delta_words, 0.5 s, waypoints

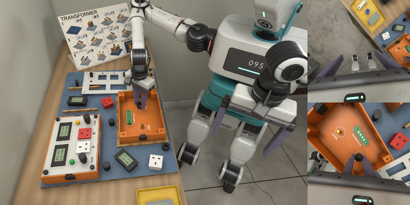R -39 720 689, 0 100 0, -80 1 60, 32. L 255 477 326, 0 100 0, -89 0 45, 128. Base. Camera 771, 3 72 70, 100 -4 0

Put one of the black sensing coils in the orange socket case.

R down 12 close 11 B500500500
